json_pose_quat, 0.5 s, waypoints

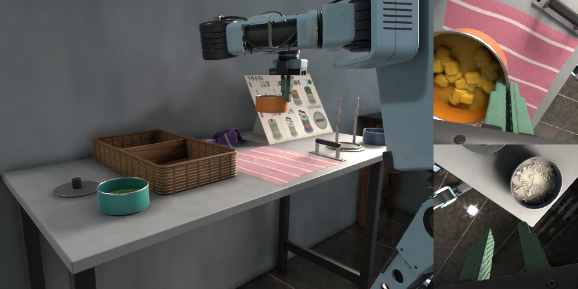R 410 -198 202, -1 -1 -100, 95 -30 -1, 31. L 379 256 201, 0 1 -100, -83 -56 0, 3. Base. Camera -646 781 304, 94 -27 -22, -27 -96 0
{"right": {"position": [0.410, -0.198, 0.202], "rotation": [0.003, 0.806, 0.592, -0.008], "gripper": 0.031}, "left": {"position": [0.379, 0.256, 0.201], "rotation": [0.002, -0.883, 0.470, 0.003], "gripper": 0.003}, "base": [0.000, 0.000, 0.000]}

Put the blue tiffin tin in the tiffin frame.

{"right": {"position": [0.429, -0.230, 0.111], "rotation": [0.002, 0.651, 0.759, -0.010], "gripper": 0.028}, "left": {"position": [0.379, 0.256, 0.202], "rotation": [0.003, -0.883, 0.470, 0.002], "gripper": 0.000}}
